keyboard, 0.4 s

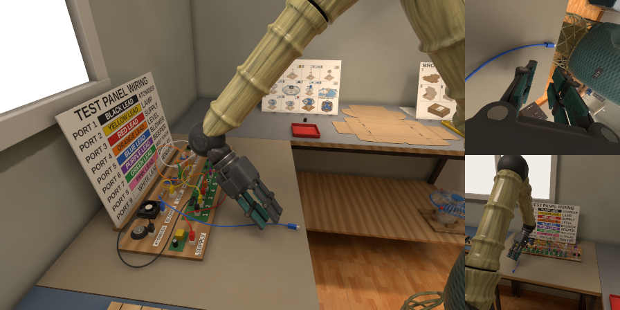R 85 407 405, 62 70 -36, 67 -71 -22, 31. Camera 462, 0 51 86, 100 0 0

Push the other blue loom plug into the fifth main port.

> d17 w3 k22 q14 j5
